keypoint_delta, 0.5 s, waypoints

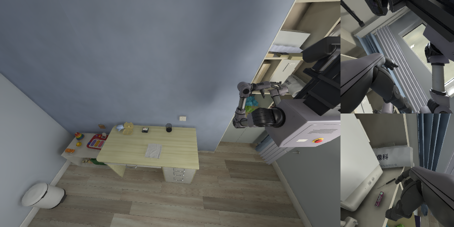R 1204 800 1110, 0 66 75, 99 8 -7, 50, tips 15 2 124, 24 91 125, 5 43 74, -11 40 66, -27 37 60. L 799 557 756, 82 54 -18, -53 84 13, 96, tips 15 12 123, 26 -104 125, 5 -107 125, -16 -107 122, -39 -101 104. Base. Camera 2035, -2 71 70, 100 3 0

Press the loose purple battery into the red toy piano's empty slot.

R501501553496514488504514486t500500500i500500500m500500500r500500500l500500500 L500500500t500500500i500498500r500499500l500498500 B500500500
